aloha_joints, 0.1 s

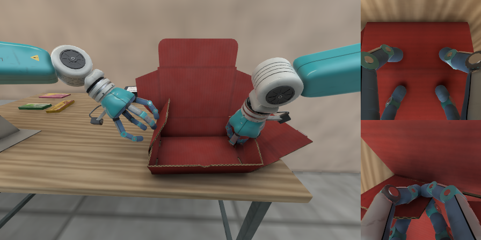R joints 65 47 -81 104 47 -69 -54, 503 -185 816, 42 0 -91, -63 72 -29, 1, tips 0 -7 122, 7 0 122, 0 7 123, -7 0 123. L joints 60 45 -66 87 -75 51 84, 493 80 873, 0 -68 -73, 71 52 -48, 62, tips 0 38 123, 37 0 123, 0 -37 123, -37 0 123. Torso joints 446. Base. Head -2 28. Camera 167 -2 1066, 88 -3 -47, -3 -100 0
[1.055, 0.782, -1.155, 1.524, -1.311, 0.882, 1.464, 0.49, 0.000, 0.038, 0.123, 0.037, 0.000, 0.123, 0.000, -0.037, 0.123, -0.037, 0.000, 0.123, 1.137, 0.822, -1.418, 1.817, 0.819, -1.198, -0.944, 0.01, 0.000, -0.007, 0.122, 0.007, 0.000, 0.122, 0.000, 0.007, 0.123, -0.007, 0.000, 0.123, 0.446, 0.000, 0.000, 0.000, -0.031, 0.490]

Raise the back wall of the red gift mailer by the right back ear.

[1.088, 0.738, -1.197, 1.506, -1.365, 0.876, 1.524, 0.50, 0.000, 0.038, 0.124, 0.038, 0.000, 0.123, 0.000, -0.038, 0.123, -0.038, 0.000, 0.123, 1.133, 0.816, -1.422, 1.802, 0.825, -1.191, -0.952, 0.00, 0.000, 0.007, 0.113, -0.014, -0.001, 0.106, 0.000, -0.015, 0.106, 0.012, -0.001, 0.111, 0.445, 0.000, 0.000, 0.000, -0.030, 0.490]
